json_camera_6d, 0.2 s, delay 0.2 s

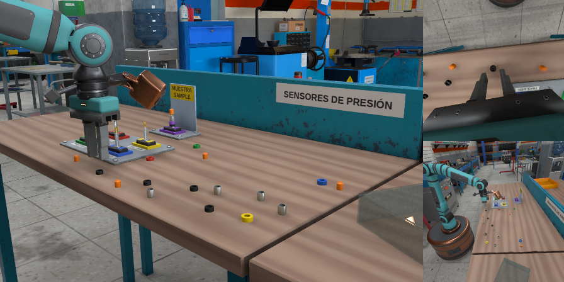R -242 24 926, 2 97 25, -78 -14 61, 28. Camera 296, -2 -97 -25
{"arm": {"position": [-0.242, 0.024, 0.926], "rotation": [-0.630, 0.206, -0.749, -0.776, -0.141, 0.614], "gripper": 0.028}}

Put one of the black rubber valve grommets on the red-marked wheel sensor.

{"arm": {"position": [-0.242, 0.030, 0.925], "rotation": [-0.638, 0.208, -0.741, -0.770, -0.145, 0.622], "gripper": 0.028}}
